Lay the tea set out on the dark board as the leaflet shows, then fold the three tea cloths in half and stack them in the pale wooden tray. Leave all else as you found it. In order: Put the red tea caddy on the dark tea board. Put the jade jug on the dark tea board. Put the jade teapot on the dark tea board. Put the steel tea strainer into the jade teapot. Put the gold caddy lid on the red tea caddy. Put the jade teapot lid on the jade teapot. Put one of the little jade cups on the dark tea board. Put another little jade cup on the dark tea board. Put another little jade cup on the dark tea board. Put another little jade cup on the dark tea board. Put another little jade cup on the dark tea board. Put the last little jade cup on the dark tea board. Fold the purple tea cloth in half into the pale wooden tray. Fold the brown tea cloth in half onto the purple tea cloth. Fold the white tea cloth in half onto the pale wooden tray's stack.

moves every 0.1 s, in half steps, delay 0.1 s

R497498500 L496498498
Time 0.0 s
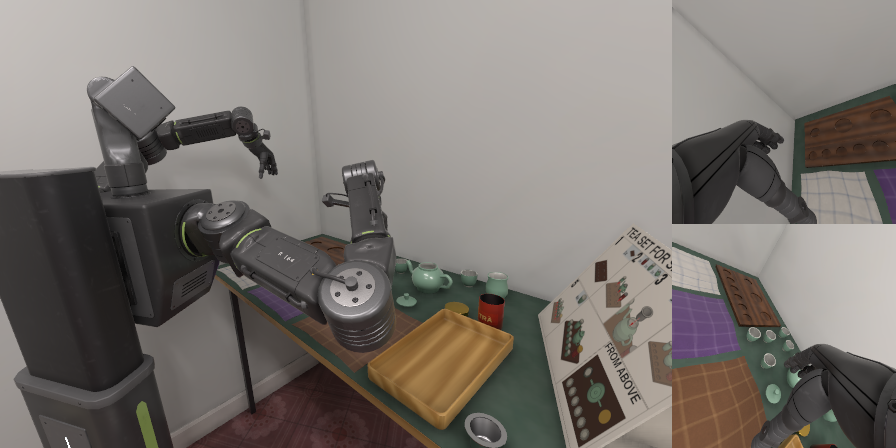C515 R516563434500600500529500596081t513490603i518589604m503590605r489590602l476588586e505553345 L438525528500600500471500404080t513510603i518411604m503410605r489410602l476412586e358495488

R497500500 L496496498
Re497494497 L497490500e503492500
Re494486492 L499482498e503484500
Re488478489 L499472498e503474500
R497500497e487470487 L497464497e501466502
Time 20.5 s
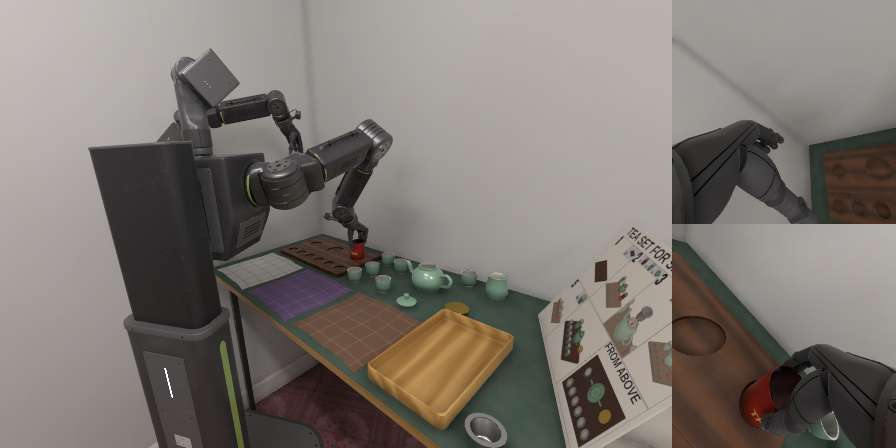C515 R514602543500600500565500576050t513508605i520571605m505571605r491536547l482535543e525502482 L460509567500600500471500404080t513510603i518411604m503410605r489410602l476412586e379479527

hold
Rt501508500i500496500m500496500
Rt500499500i500499500m500499500
Ri500501500m500501500
Rt500499500i500502500m500502500
Rt500499500i500503500m500503500
Rt500498500i500503500m500503500
Rt500492500i500508500m500508500r500498502l500499503
Rt500490500i500510500m500510500r501498503
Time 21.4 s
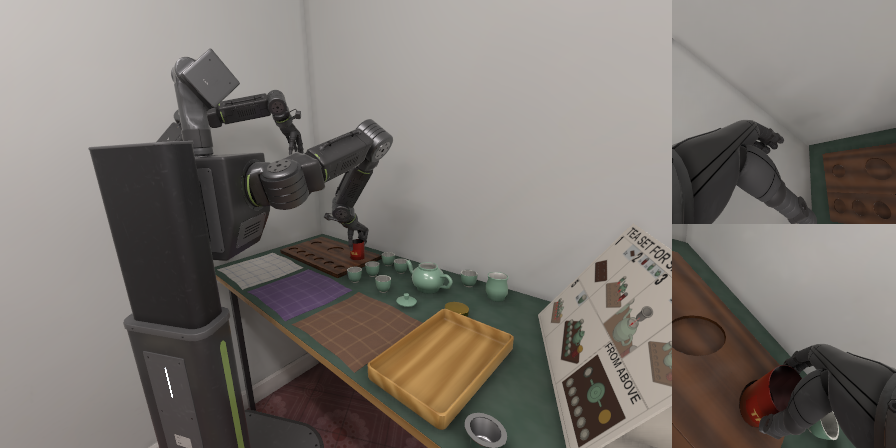C515 R514602543500600500565500576056t513505605i520574605m505574605r491536547l482535543e525502482 L460509567500600500470500404080t513510603i518411604m503410605r489410602l476412586e379479527

Rr500499505l501499505
Rr500500503
Rr500500502l500500502
Rr500500502l500500501
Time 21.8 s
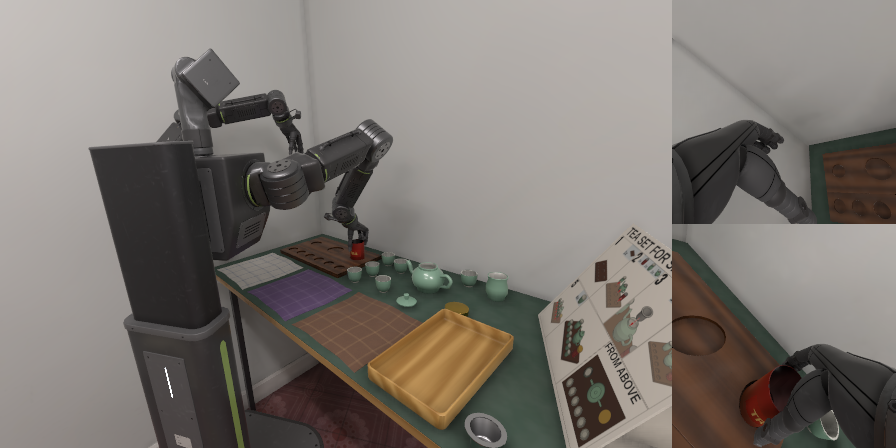C515 R514602543500600500565500576076t513495605i520584605m505584605r492534552l482534548e525502482 L460509567500600500470500404080t513510603i518411604m503410605r489410602l476412586e379479527

Rl500500501
Rr500500502
Rr500500502l500500501
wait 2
R497490500
R497480500e508498491
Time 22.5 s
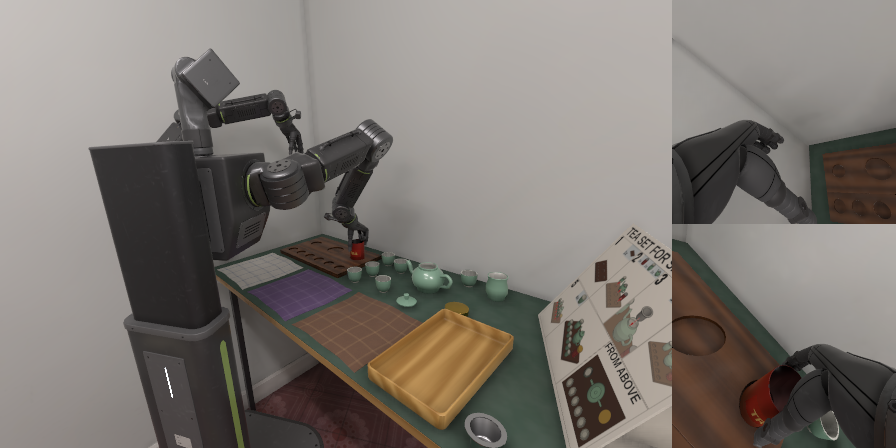C515 R514602543500600500565500576076t513495605i520584605m505584605r492534555l482533549e525502482 L460509567500600500470500404080t513510603i518411604m503410605r489410602l476412586e379479527

R499464498e515492480
R497450497e517486473
R496436493e522482464
R494428489e522478458
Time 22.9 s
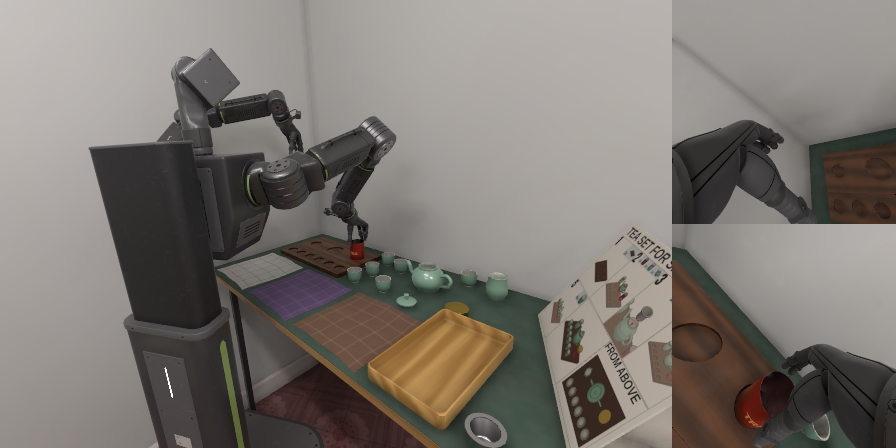C515 R514596543500600500565500576076t513495605i520584605m505584605r492534555l482533549e527500479 L460509567500600500470500404080t513510603i518411604m503410605r489410602l476412586e379478527

R491430479
R488440473
R488456473
R491470479
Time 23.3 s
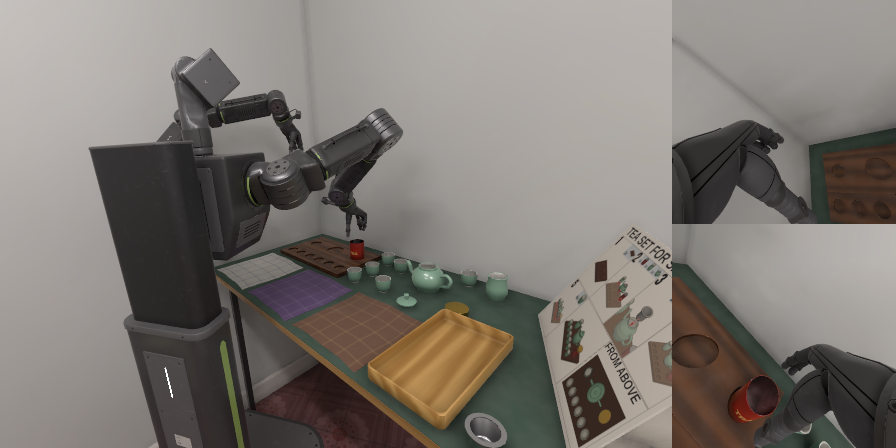C515 R513585540500600500565500576076t513495605i520584605m505584605r492534555l482533549e530496471 L460509567500600500470500404080t513510603i518411604m503410605r489410602l476412586e379479527

R494482487
hold
hold
hold
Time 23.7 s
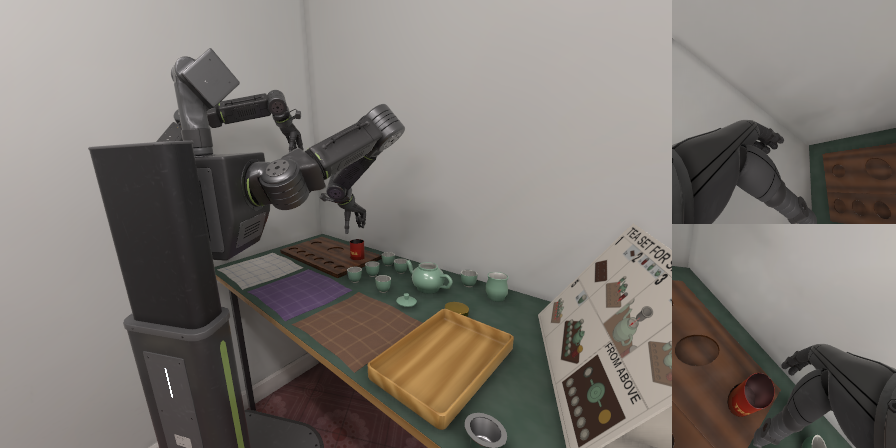C515 R512582538500600500565500576076t513495605i520584605m505584605r492534555l482533549e531494469 L460509567500600500470500404080t513510603i518411604m503410605r489410602l476412586e379479527

hold
R500496497
R509492498502500499500
R523484496504500499500e519514476
R539474494506502501500e533522455
R555464488507504499500e543530436
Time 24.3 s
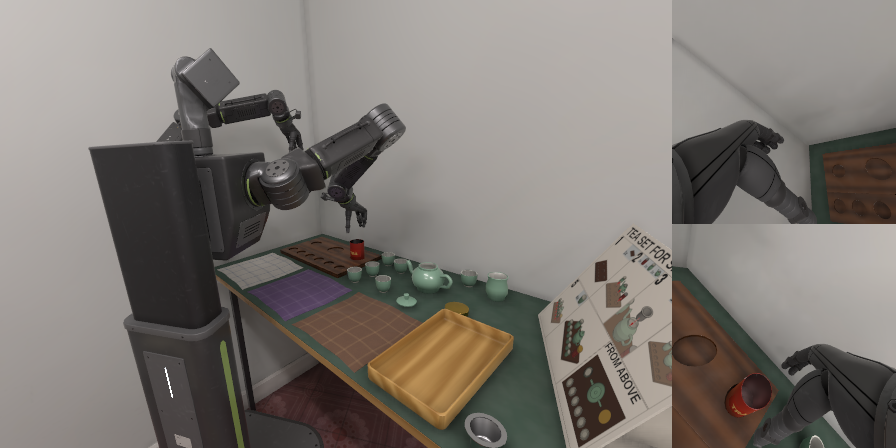C515 R514581538500600501565499576076t513495605i520584605m505584605r492534555l482533549e532494467 L459509567500600500470500404080t513510603i518411604m503410605r489410602l476412586e379478527

R571456482509504498500e548538416
R589450473510506497500e551550398
R603448461510506497500e549564381
R619448446511510494500e542574369
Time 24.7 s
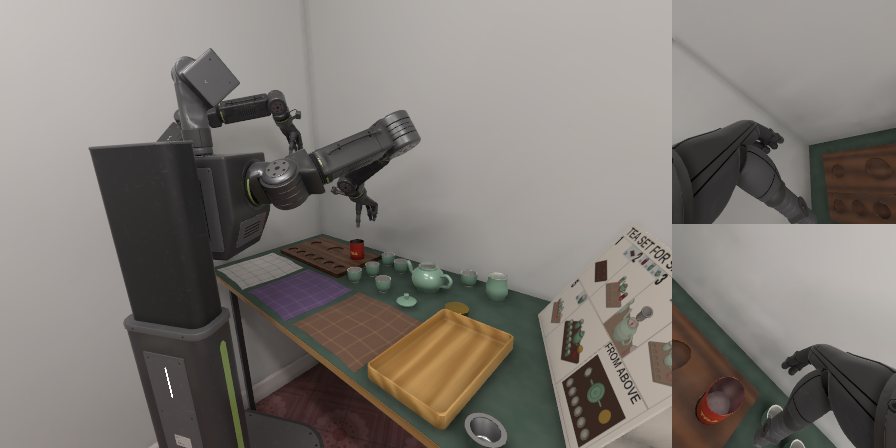C515 R525575535501600505567496575076t513495605i520584605m505584605r492534555l482533549e539500453 L460509567500600500470500404080t513510603i518411604m503410605r489410602l476412586e379479527

R629452427511512494500e530588361
R635460406509516492500e517600351
R638470385506518492500
R635484365502520493500
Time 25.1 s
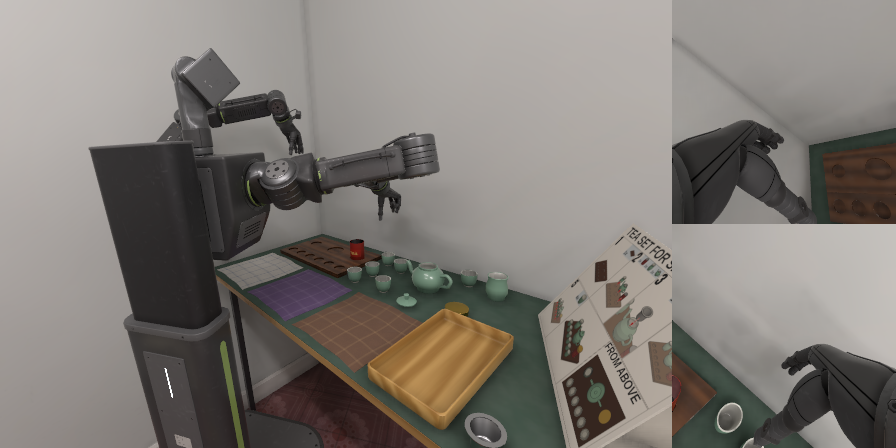C515 R546567525504599511571489570076t513495605i520584605m505584605r492534555l482533549e545514429 L460509567500600500470500404080t513510603i518411604m503410605r489410602l476412586e379479527

R625502347501522494500e459628360
R611520333497522497500e441628372
R595536323494524499500e424626384
R575550321491522502500e413622401
